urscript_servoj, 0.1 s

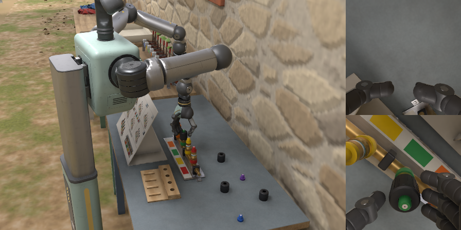R joints 97 5 -118 107 -62 -1 67, 407 10 116, 0 -1 -100, -55 84 -1, 43, tips 0 -31 145, 23 29 147, 0 30 146, -23 29 147. L joints 112 47 -128 93 -66 13 -96, 559 345 199, 1 0 -100, 63 -77 1, 20, tips 0 20 129, 23 -102 129, 0 -18 130, -23 -102 129. Torso joints 858. Base. Camera -346 -1374 1006, 40 80 -45, 89 -45 0
servoj([1.6972, 0.0808, -2.0613, 1.8621, -1.0854, -0.0114, 1.1658]) # right
rq_move(168) # right
set_thumb([0.000, -0.031, 0.145]) # right
set_index([0.023, 0.029, 0.147]) # right
set_middle([0.000, 0.030, 0.146]) # right
set_ring([-0.023, 0.029, 0.147]) # right
servoj([1.9502, 0.8152, -2.2415, 1.6244, -1.1598, 0.2306, -1.6828]) # left
rq_move(215) # left
set_thumb([0.000, 0.020, 0.129]) # left
set_index([0.023, -0.102, 0.129]) # left
set_middle([0.000, -0.018, 0.130]) # left
set_ring([-0.023, -0.102, 0.129]) # left
set_torso([0.858])
set_base([0.000, 0.000, 0.0000])

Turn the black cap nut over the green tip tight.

servoj([1.7352, 0.0577, -2.1068, 1.8690, -1.0333, 0.0066, 0.7340]) # right
set_thumb([0.000, -0.030, 0.145]) # right
set_ring([-0.023, 0.029, 0.146]) # right
servoj([1.9486, 0.8147, -2.2420, 1.6240, -1.1585, 0.2296, -1.6825]) # left
rq_move(214) # left
set_index([0.023, -0.103, 0.129]) # left
